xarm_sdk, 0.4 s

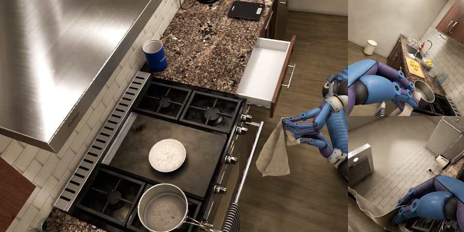R 889 20 1133, 91 -35 22, -39 -90 18, 0, tips 14 33 144, 23 45 143, 6 47 143, -11 42 138. L 951 18 1319, 80 -53 -27, -52 -84 10, 0, tips 13 -37 143, 23 -47 142, 6 -49 142, -10 -42 138. Camera 1418 565 2310, -9 -61 -79, -92 36 -17
right.set_servo_cartesian([889.0, 20.5, 1133.2, 39.5, -73.5, 118.6])
right.set_gripper_position(0)
right.move_thumb(14.3, 32.9, 143.7)
right.move_index(23.2, 45.4, 143.0)
right.move_middle(6.1, 47.4, 143.0)
right.move_ring(-10.7, 42.1, 137.9)
left.set_servo_cartesian([951.4, 18.2, 1319.1, 159.0, -73.1, -11.6])
left.set_gripper_position(0)
left.move_thumb(13.2, -37.5, 143.1)
left.move_index(23.3, -46.9, 142.3)
left.move_middle(6.0, -48.5, 142.5)
left.move_ring(-10.2, -41.6, 137.7)

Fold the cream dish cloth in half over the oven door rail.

right.set_servo_cartesian([870.4, -40.4, 1141.5, 69.8, -66.0, 91.1])
right.set_gripper_position(1)
right.move_thumb(16.0, 54.0, 141.0)
right.move_index(20.0, 34.0, 137.3)
right.move_middle(5.6, 39.7, 138.8)
right.move_ring(-10.8, 42.0, 137.9)
left.set_servo_cartesian([964.8, 17.1, 1302.4, 125.6, -59.0, 14.6])
left.move_thumb(16.1, -56.5, 140.2)
left.move_index(20.3, -35.9, 137.3)
left.move_middle(6.1, -41.1, 138.8)
left.move_ring(-10.2, -41.4, 137.6)
